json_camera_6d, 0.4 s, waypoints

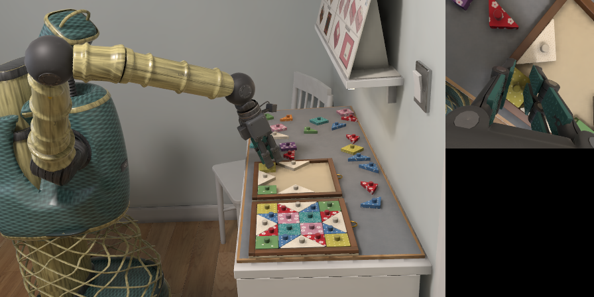R 137 25 1468, 41 80 44, 32 32 -89, 25. Base. Camera 629, -9 -92 -37
{"arm": {"position": [0.137, 0.025, 1.468], "rotation": [0.855, -0.503, 0.126, 0.321, 0.324, -0.890], "gripper": 0.025}, "base": [0.000, 0.000, 0.000]}

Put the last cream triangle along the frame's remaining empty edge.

{"arm": {"position": [0.137, -0.009, 1.467], "rotation": [0.872, -0.484, 0.074, 0.264, 0.337, -0.904], "gripper": 0.025}, "base": [0.000, 0.000, 0.000]}
